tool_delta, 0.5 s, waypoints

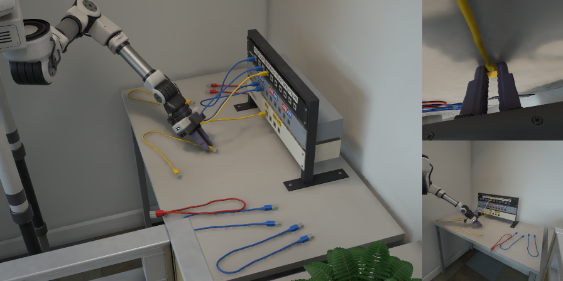R -57 1092 1497, 58 74 -35, 51 1 86, 12. Base. Camera 1111, -2 58 81, 100 4 0

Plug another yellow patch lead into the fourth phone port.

R443431498476499474488 B500500500
